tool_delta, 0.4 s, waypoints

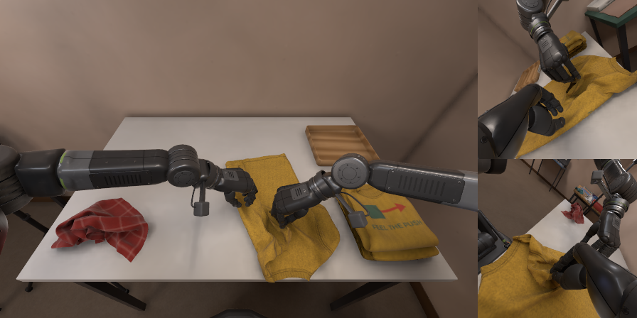R 123 515 257, -6 100 -3, -100 -6 -4, 0, tips 13 45 123, 22 52 126, 3 46 123, -13 47 122, -27 49 109. L 11 501 311, 14 99 3, -95 14 -26, 9, tips 15 -35 124, 21 -59 125, 4 -59 125, -13 -59 122, -28 -62 109. Base. Head 0 42. Camera 1349, 0 72 69, 100 0 0

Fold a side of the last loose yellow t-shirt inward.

R501480492484500499500t507538476i497473486m502492495r500501500l500500500 L500500500500500500501t500500500i500500500m500500500r500500500 B500500500 E499500
